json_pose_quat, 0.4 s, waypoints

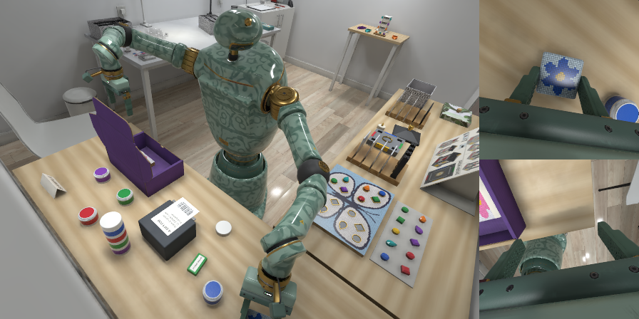R 484 -262 950, 0 0 -100, 0 -100 0, 110. L 677 581 847, 39 16 -91, 37 -93 0, 57. Base. Camera 885 619 1496, -61 -43 -66, -65 76 10
{"right": {"position": [0.484, -0.262, 0.950], "rotation": [0.000, 1.000, 0.000, 0.000], "gripper": 0.110}, "left": {"position": [0.677, 0.581, 0.847], "rotation": [0.043, -0.959, -0.185, -0.210], "gripper": 0.057}, "base": [0.000, 0.000, 0.000]}

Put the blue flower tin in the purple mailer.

{"right": {"position": [0.484, -0.263, 0.950]}, "left": {"position": [0.623, 0.450, 0.896], "rotation": [0.026, -0.971, -0.111, -0.212], "gripper": 0.051}}
